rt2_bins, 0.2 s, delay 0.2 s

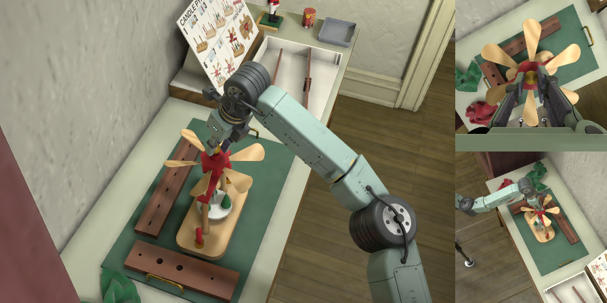R 628 -564 1077, 25 -20 -95, -68 -73 -2, 23. Base. Camera 560 192 1910, 4 -66 -75, -100 -8 3

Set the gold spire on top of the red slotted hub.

0 128 128 128 128 128 128 169 128 128 128
